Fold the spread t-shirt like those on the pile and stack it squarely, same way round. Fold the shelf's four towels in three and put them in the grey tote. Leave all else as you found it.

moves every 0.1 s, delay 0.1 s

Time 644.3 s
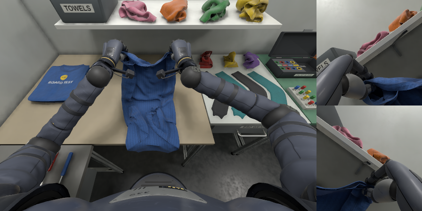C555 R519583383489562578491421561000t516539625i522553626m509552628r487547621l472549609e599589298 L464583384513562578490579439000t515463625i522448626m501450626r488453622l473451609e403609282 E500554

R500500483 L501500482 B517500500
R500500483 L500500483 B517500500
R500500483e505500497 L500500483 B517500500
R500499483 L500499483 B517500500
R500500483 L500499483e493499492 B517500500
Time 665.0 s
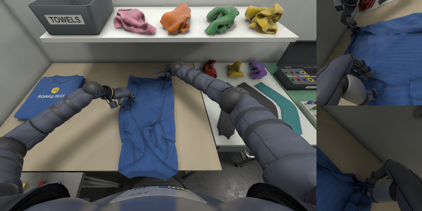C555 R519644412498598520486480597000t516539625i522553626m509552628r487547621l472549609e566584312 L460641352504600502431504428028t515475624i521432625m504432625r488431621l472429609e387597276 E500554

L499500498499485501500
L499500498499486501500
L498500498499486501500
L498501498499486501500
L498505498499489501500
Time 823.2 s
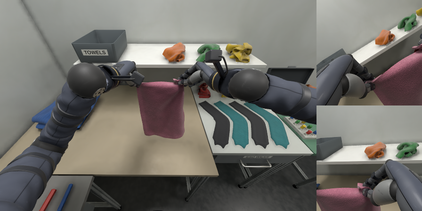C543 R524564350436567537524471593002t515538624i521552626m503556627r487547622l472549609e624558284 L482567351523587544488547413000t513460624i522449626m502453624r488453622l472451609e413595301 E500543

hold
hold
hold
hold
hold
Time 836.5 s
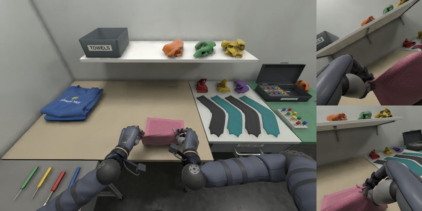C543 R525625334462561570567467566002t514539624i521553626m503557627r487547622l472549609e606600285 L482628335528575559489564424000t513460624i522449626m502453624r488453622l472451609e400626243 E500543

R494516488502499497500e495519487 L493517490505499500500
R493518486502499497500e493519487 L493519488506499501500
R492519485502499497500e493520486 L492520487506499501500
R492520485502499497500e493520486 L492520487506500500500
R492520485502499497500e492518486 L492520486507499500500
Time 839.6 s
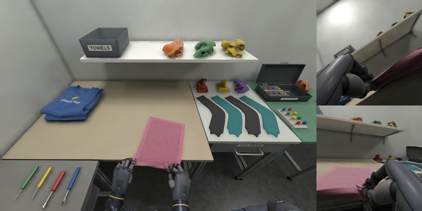C543 R516656305469557576549441564002t515538624i521553626m503557627r487547622l472549609e596626259 L471657315520541589491591460000t514460624i522449626m502453624r488453622l472451609e404626215 E500543

hold
Rt504529486i498480491m501489494r500503500l499503501
Rt502509495i500498498m501502497r499511501l497511502
Rt500485500i500517500m501518499r498530502l498524502
Rt500476501i499525499m501522499r499528500l499527500
Rt499473501i499526498m501519499r501520499l502519499
Rt500484501i500515499r502509498
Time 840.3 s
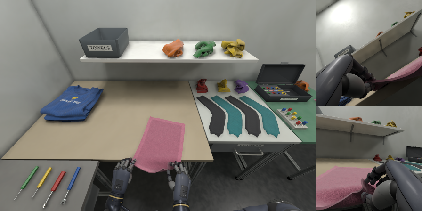C543 R516656305470557576549441564025t515529624i521565626m504571626r486571623l470570611e596626258 L470657315520541589491591460000t514460624i522449626m502453624r488453622l472451609e404626215 E500543

Rt500495500i500505500m500502500l502506499
Rl501504499
Ri500499500
hold
hold
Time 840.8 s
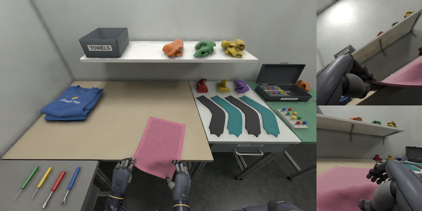C543 R516656305470557576549441564051t515514624i521580625m504579626r488580622l472582609e596626258 L470657315520541589491591460000t514460624i522449626m502453624r488453622l472451609e404626215 E500543

hold
hold
hold
hold
R501500499500499499500
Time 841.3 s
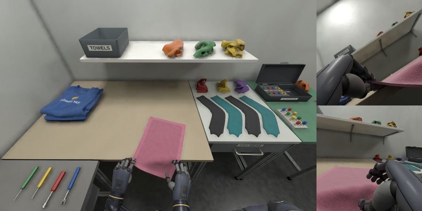C543 R516656305470557576549441564051t515514624i521579625m504579626r488580622l472582609e596626258 L470657315520541589491591460000t514460624i522449626m502453624r488453622l472451609e404626215 E500543

R501500498501499498500
R502500496502500497500
R502500495503500496500
R502500495503499495500
R502501494503499494500e502502493
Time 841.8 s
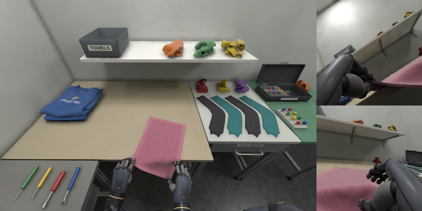C543 R517656303472556578545436563051t515514624i521579625m504579626r488580622l472582609e597626258 L470657315520541589491591460000t514460624i522449626m502453624r488453622l472451609e404626215 E500543

R502500494503499494500e502503489
R503500494503499495500e502502491
R503500494503500495500
R503500494504500495500
R502500494504499494500e501500493
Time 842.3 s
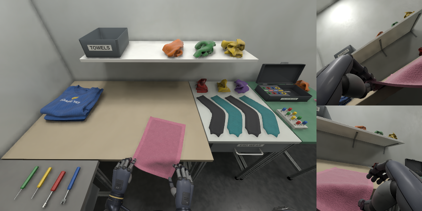C543 R519656300477555580537428559051t515514624i521579625m504579626r488580622l472582609e598626254 L470657315520541589491591460000t514460624i522449626m502453624r488453622l472451609e404626215 E500543

R503501494503499494500e503500490
R503500494503499495500e504500490
R503500494503499495500e504500493
R503500494503499495500
R503499495503499495500
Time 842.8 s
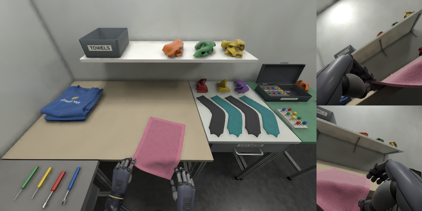C543 R520656297481552583529422556051t515514624i521579625m504579626r488580622l472582609e599627250 L470657315520541589491591460000t514460624i522449626m502453624r488453622l472451609e404626215 E500543

R503499494504498495500
R504499494504498495500
R504499494503499495500
R503499494503499495500
R503499494503499495500
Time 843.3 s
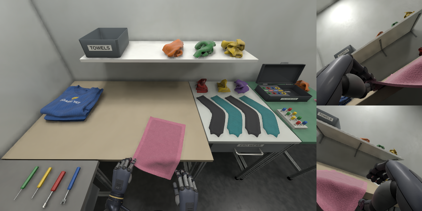C543 R522655294484548586519416551051t515514624i521579625m504579626r488580622l472582609e600626249 L470657315520541589491591460000t514460624i522449626m502453624r488453622l472451609e404626215 E500543

R504499495503499495500
R504499495503499495500
R503499496503499496500
R501499497
R500499499501499499500
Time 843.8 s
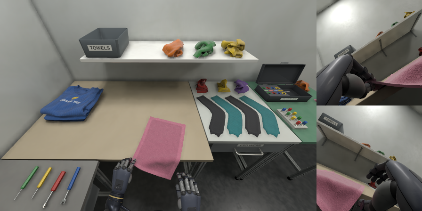C543 R524655291486545588510412547051t515514624i521579625m504579626r488580622l472582609e602625248 L470657315520541589491591460000t514460624i522449626m502453624r488453622l472451609e404626215 E500543

hold
hold
hold
R501497504499500499500
R502492509498500498500
R504487516498500497500
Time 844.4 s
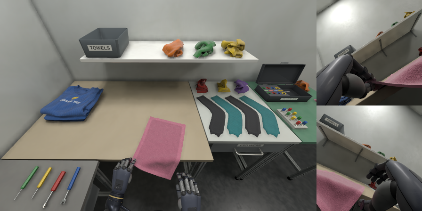C543 R524654292486545588509412547051t515514624i521579625m504579626r488580622l472582609e603624249 L470657315520541589491591460000t514460624i522449626m502453624r488453622l472451609e404626215 E500543

R506484523497500496500
R506482528496500496500e513486516
R506482531496499495500
R506488534496499495500
R506493535496500496500
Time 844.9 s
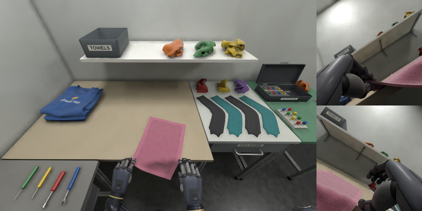C543 R527646304489552585502415552051t515514624i521579625m504579626r488580622l472582609e609618255 L470657315520541589491591460000t514460624i522449626m502453624r488453622l472451609e404626215 E500543

R505497535496500497500
R505499536497500498500e503489517
R505500537497500499500
R505500538497500499500
R505500538497500498500
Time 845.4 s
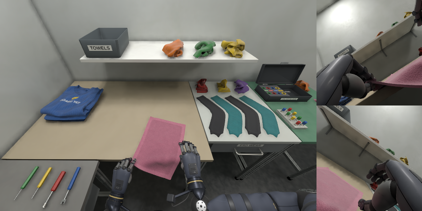C543 R530645322491557582498418557051t515514624i521579625m504579626r488580622l472582609e612612263 L470657315520541589491591460000t514460624i522449626m502453624r488453622l472451609e404626215 E500543

R504500538496500498500e500490516
R504500538496500499500e499490517
R504500538497500499500e498492516
R504501537497500498500e497493515
R503501537497500498500e495493515
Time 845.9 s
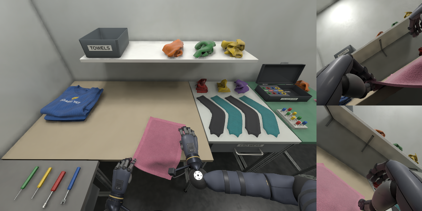C543 R533645345493563577496423563051t515514624i521579625m504579626r488580622l472582609e611607271 L470657315520541589491591460000t514460624i522449626m502453624r488453622l472451609e404626215 E500543

R503504538498500499500e492495515
R503508538499500500500e490498514
R502513529
R501516518
R501515508
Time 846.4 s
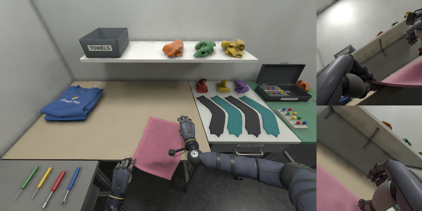C543 R535649364494566575495425566051t515514624i521579625m504579626r488580622l472582609e607606279 L470657315520541589491591460000t514460624i522449626m502453624r488453622l472451609e404626215 E500543

R500512501
R500508499
hold
hold
hold
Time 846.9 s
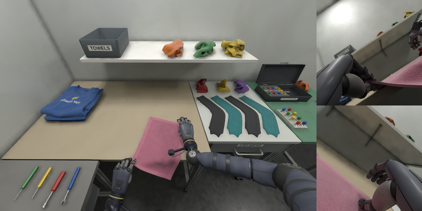C543 R535654366494566575495425566049t515515624i521579625m504579626r488580622l472582609e604608279 L470657315520541589491591460000t514460624i522449626m502453624r488453622l472451609e404626215 E500543

R499500502
R497500504 L500501500500499500500
R495500507t500498500
R493500510 L500501500500498500500
R491501512t500497500 L500501500500498500500
R489501512 L500501500500498500500
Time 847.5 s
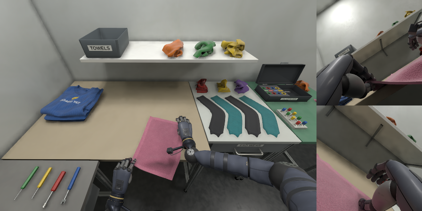C543 R534654368494566575495425566049t515515624i521579625m504579626r488580622l472582609e602609281 L470658315519541589491591460000t514460624i522449626m502453624r488453622l472451609e405626215 E500543

R489500512 L500501500500498500500
R489500513e488500511 L500501500500498500500
R489501513 L500501501500498500500
R488501512 L500501501500498500500
R488500511 L501501500500497500500
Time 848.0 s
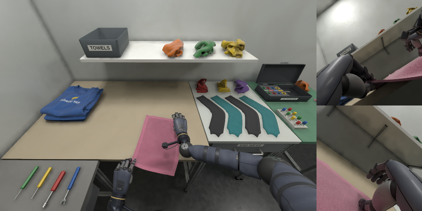C543 R527654376494566575495425566050t515515624i521579625m504579626r488580622l472582609e596609286 L470658315515541590493591460000t514460624i522449626m502453624r488453622l472451609e407627214 E500543

R487500511
R488501510t501497500 L501501500500498500500
R490501509
R493500506 L500501500500499500500
R496500504 L500500500500499500500
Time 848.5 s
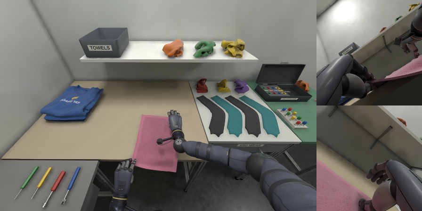C543 R521654381494566575495425566050t515515624i521579625m504579626r488580622l472582609e589610289 L470659315512541591494591460000t514460624i522449626m502453624r488453622l472451609e409628213 E500543

R497501502t501497501 L500500500
hold
hold
hold
R498501503
R495501505
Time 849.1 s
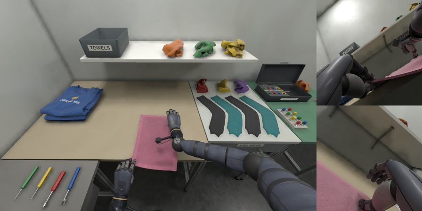C543 R520654382494566575495425566050t515515625i521579625m504579626r488580622l472582609e587611290 L470659315511541591495591460000t514460624i522449626m502453624r488453622l472451609e410628213 E500543

R494501506
R493501505
R494501505
R495500504t502496500
R497497502
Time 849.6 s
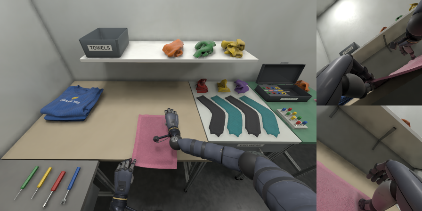C543 R517654384494566575495425566050t515515625i521579625m504579626r488580622l472582609e584611291 L470659315511541591495591460000t514460624i522449626m502453624r488453622l472451609e410628213 E500543

R499494501t502496499e501495504
R500495501
Rt500500499
Rt499503500
hold
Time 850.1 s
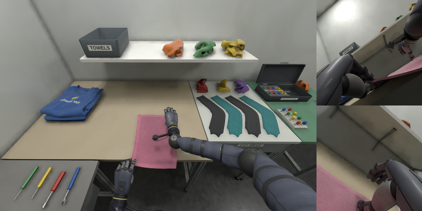C543 R516652385494566575495425566053t516511624i521579625m504579626r488580622l472582609e584610292 L470659315511541591495591460000t514460624i522449626m502453624r488453622l472451609e410628213 E500543

hold
hold
hold
R501495496t499495500i500505500m500505500r500505500l501503500
R501490491
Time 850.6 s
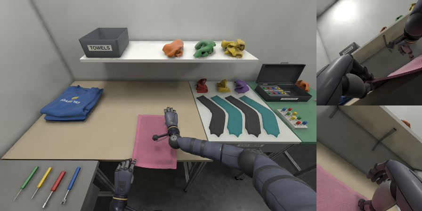C543 R516652385494566575495425566050t516514624i521579625m504579626r488580622l472582609e584610292 L470659315511541591495591460000t514460624i522449626m502453624r488453622l472451609e410628213 E500543

R503487484r500504500l500503500
R503487478l500503500
R503490471502499500500
R504494466504499501500l500501500e517503487
R505497463504499501500e517503485
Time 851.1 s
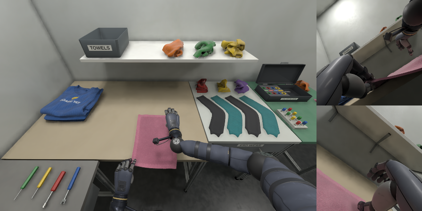C543 R517647377494566575495425565060t515509624i521584625m504584626r487585622l473587609e591610288 L470659315511541591495591460000t514460624i522449626m502453624r488453622l472451609e410628213 E500543

R505499462504499500500e516504484
R505499460504499500500e515505483
R505499459504499501500e514506482
R505499459504499501500e513506481
R505500458504499500500e511505481
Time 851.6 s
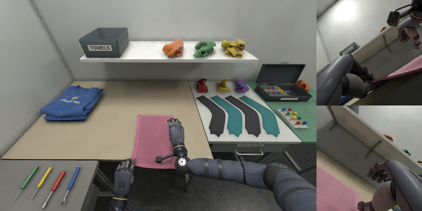C543 R519645354491559580494419559060t515509624i521584625m504584625r487585622l473587609e599612279 L470659315511541591495591460000t514460624i522449626m502453624r488453622l472451609e410628213 E500543

R504500458504499500500e510505482
R504500458504499501500e509505482
R504500459504499501500e508505482
R504501460505499500500e507505482
R504502459505499500500e506506482
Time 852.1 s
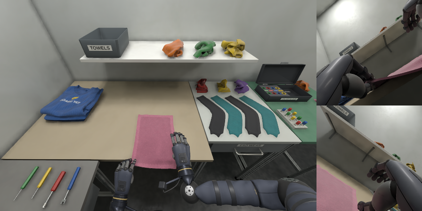C543 R522645331489553584494415552060t515509624i521584625m504584625r487585622l473587609e605615269 L470659315511541591495591460000t514460624i522449626m502453624r488453622l472451609e410628213 E500543

R504504458505498501500e505506482
R504508457506498501500e503507482
R503513458506498501500e500508482
R503517464506497501500e497509484
R502520471506497501500e495509487
